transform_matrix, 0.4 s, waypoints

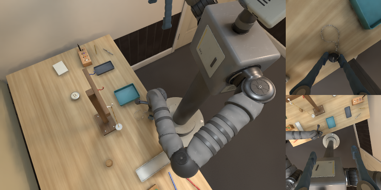R 327 -94 593, 0 0 -100, 10 -100 0, 124. L 363 98 23, 1 0 -100, -54 -84 0, 35. Camera 529 417 1043, -13 -41 -91, -97 24 3
right matrix: 0.995 0.098 -0.001 0.327 0.098 -0.995 0.002 -0.094 0.000 -0.002 -1.000 0.593; gripper: 0.124
left matrix: 0.842 -0.540 0.006 0.363 -0.540 -0.842 -0.004 0.098 0.007 0.000 -1.000 0.023; gripper: 0.035

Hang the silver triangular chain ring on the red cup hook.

right matrix: 0.995 0.098 0.000 0.327 0.098 -0.995 0.002 -0.094 0.000 -0.002 -1.000 0.593
left matrix: 0.884 -0.463 0.065 0.383 -0.460 -0.886 -0.057 0.084 0.084 0.021 -0.996 0.127; gripper: 0.030
